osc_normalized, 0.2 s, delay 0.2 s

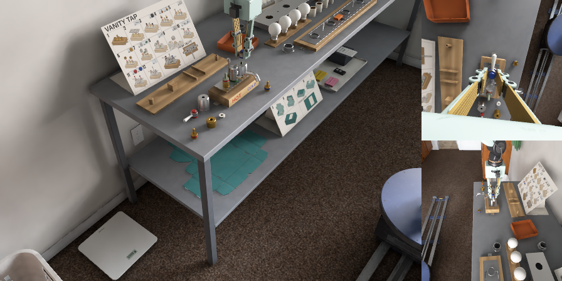R 849 379 961, 0 -1 -100, -100 0 0, 26. Base. Camera -36 1519 1842, 50 -52 -69, -75 -66 -5

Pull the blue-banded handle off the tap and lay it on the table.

[0.095, -0.284, -0.006, 0.000, 0.000, 0.000, 0.83, 0.000, 0.000, 0.000]
